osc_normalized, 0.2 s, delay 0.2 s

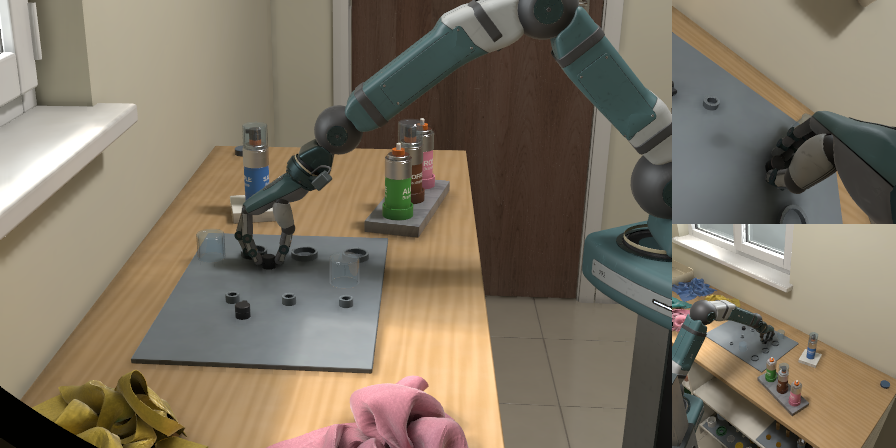R 610 -306 828, 6 8 -100, 79 -62 0, 21, tips 15 26 125, 24 58 126, 7 66 125. Base. Camera 1145 991 1411, -42 -83 -35, -89 46 -1

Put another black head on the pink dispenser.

[-0.041, -0.046, 0.152, -0.004, 0.004, -0.032, 0.91, 0.000, 0.000, 0.000, 0.000, -0.007, -0.001, 0.000, -0.005, -0.008, 0.000, 0.000, 0.000]
